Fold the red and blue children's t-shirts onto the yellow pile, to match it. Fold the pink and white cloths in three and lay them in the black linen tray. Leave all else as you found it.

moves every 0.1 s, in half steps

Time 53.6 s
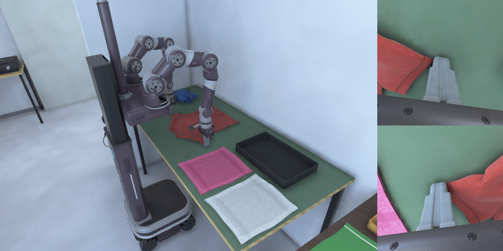C532 R513712537499600500452500588000e517586538 L452713646500600499452501588000e457586650

R505498486
hold
hold
hold
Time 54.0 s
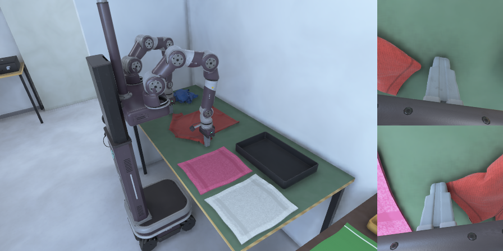C532 R514712536500600500452500588000e518585537 L452713647500600499452501588000e456586651

R498492500500500500540 L498492500502500500532
R498482500 L498480500
R500464498 L498462499500500500500
R500448498 L498448499
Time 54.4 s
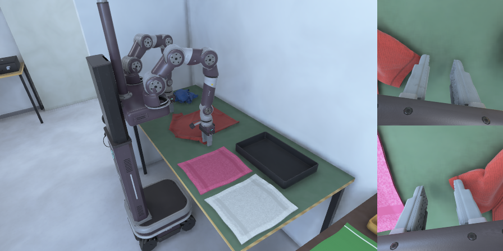C532 R514707536500600500452500588040e517581536 L451707647500600500452500588032e455582651

R498442499 L498442499
R498444499 L500444500
R500456500500498500500 L502456500501500498500
R500468500500494500500 L504468499503498495500
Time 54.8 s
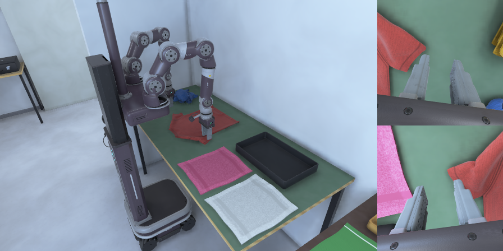C532 R514696536500600500451500587040e512570535 L452697647502600501452500588032e452570648

R500474502500492500500 L508474500503498495500
R500476502500492502500 L512474499504500493500
R502476501500492500500 L516474498504500493500
R502476501500492500500 L520476497504498493500
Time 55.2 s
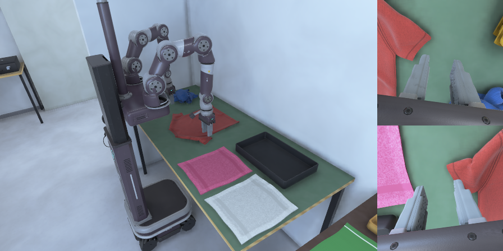C532 R514691536500600500445500584040e510565535 L455691647506600504451499587032e451565644

R505478503500490500500 L524478498504498493500
R508480506500490500500 L528478497502498493500
R506480507500492500500 L534478496502498493500
R508480506500492500500 L538478495504500493500
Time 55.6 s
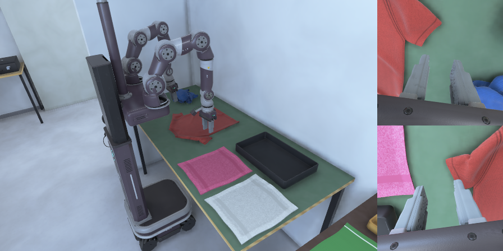C532 R516686538500600500440500580040e508560535 L462687646511599507450499586032e452560640

R508480506500492500500 L542478494504500493500
R510482506500492500500 L544480495504498493500
R510482508500492500500 L548482494504498493500
R513482509500492500500 L554482493504498493500
